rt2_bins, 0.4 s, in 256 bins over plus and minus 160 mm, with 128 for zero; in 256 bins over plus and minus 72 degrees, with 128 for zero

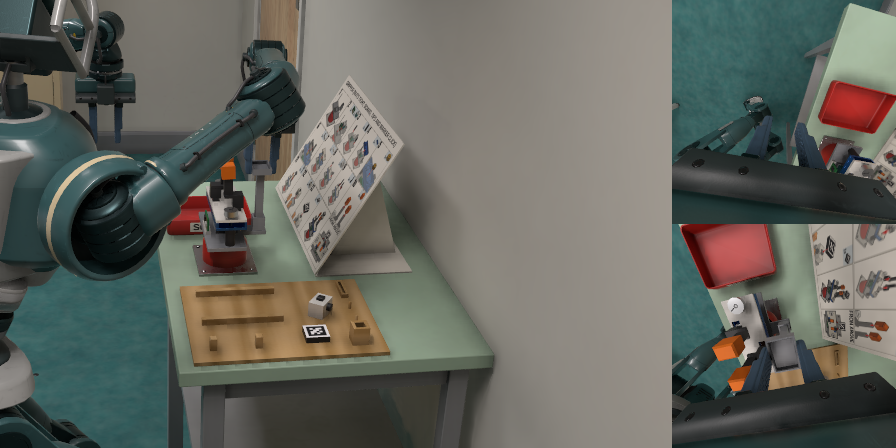R 519 17 186, 0 2 -100, 87 -50 -1, 34. L 364 301 187, -1 -1 -100, 86 -50 -1, 32. Base. Camera -681 -1425 930, 64 65 -41, 74 -67 7

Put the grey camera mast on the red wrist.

0 128 128 120 128 128 128 255 128 128 128 128 128 128 180 128 128 128
